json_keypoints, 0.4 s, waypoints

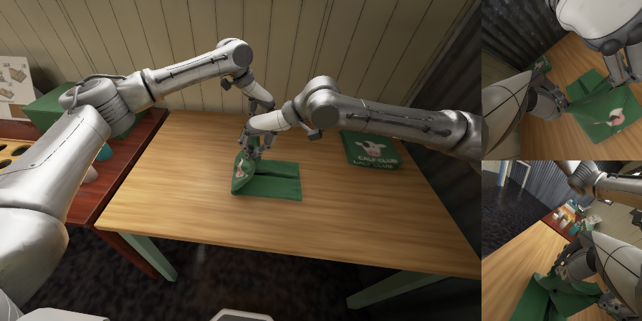R 549 23 193, 1 18 -98, 1 98 18, 0, tips 18 47 132, 26 62 135, 6 60 134, -11 56 132. L 689 21 192, 0 11 -99, 1 99 11, 0, tips 20 -55 130, 24 -66 137, 6 -59 134, -11 -56 131. Base. Head 7 46. Camera 137 9 592, 69 8 -72, 12 -99 0
{"right": {"points": [548.0, 1.2, 311.3, 548.7, 13.1, 191.4, 548.8, 32.8, 195.1], "thumb": [18.2, 47.4, 132.2], "index": [26.1, 61.9, 135.5], "middle": [5.7, 59.8, 134.1], "ring": [-11.5, 55.8, 131.8]}, "left": {"points": [689.9, 7.9, 311.2, 689.6, 30.6, 193.0, 689.4, 10.7, 190.9], "thumb": [19.6, -54.5, 130.2], "index": [24.2, -65.7, 137.1], "middle": [5.6, -59.4, 134.2], "ring": [-10.9, -55.6, 131.2]}, "base": [0.0, 0.0, 0.000], "head": [0.120, 0.799]}

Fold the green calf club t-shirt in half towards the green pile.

{"right": {"points": [548.7, -39.7, 287.9, 548.8, -24.0, 168.5, 549.0, -4.2, 172.8], "thumb": [20.1, 71.0, 120.2], "index": [21.9, 45.1, 127.9], "middle": [5.6, 53.6, 130.8], "ring": [-11.5, 55.7, 131.8]}, "left": {"points": [690.1, -32.3, 289.6, 689.5, -6.5, 171.9, 689.2, -26.9, 169.3], "thumb": [20.5, -72.0, 121.1], "index": [21.4, -41.9, 127.3], "middle": [5.6, -53.3, 131.2]}, "base": [0.0, 0.1, -0.001]}
